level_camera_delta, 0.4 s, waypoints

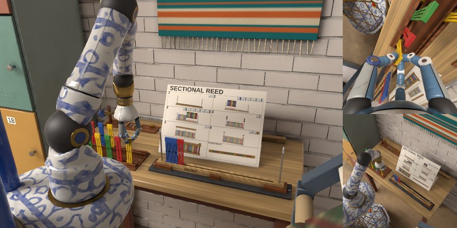R -185 542 1027, -1 100 0, 38 1 92, 5, tips 0 -12 146, 7 7 144, -8 7 143. Base. Camera 664, -1 39 92, 100 3 0

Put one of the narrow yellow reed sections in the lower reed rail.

R500494500500500500497t500519489i483487487m516488489
